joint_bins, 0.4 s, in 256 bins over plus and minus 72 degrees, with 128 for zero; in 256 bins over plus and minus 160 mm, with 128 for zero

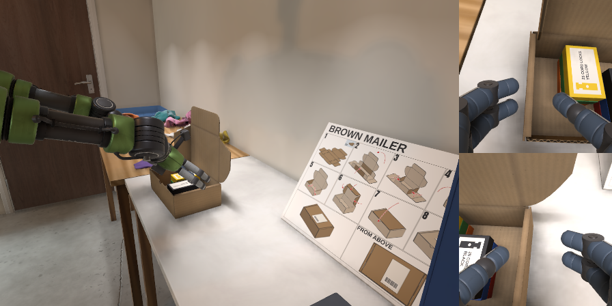R joints -3 -13 85 61 -50 36, 494 -118 899, 71 8 -70, 14 -99 2, 51, tips 0 -35 145, 12 33 146, -12 33 146. L joints -4 -17 87 62 -46 40, 466 123 889, 68 -4 -74, -4 -100 2, 33, tips 0 26 146, 12 -25 147, -12 -24 147. Torso joints 830. Base. Camera 195 -787 1222, 49 81 -32, 85 -52 -1

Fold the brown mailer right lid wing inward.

142 143 118 126 102 106 105 128 128 128 128 128 128 128 128 128 127 128 127 127 130 129 69 128 128 128 128 128 128 128 128 128 128 128 128 128
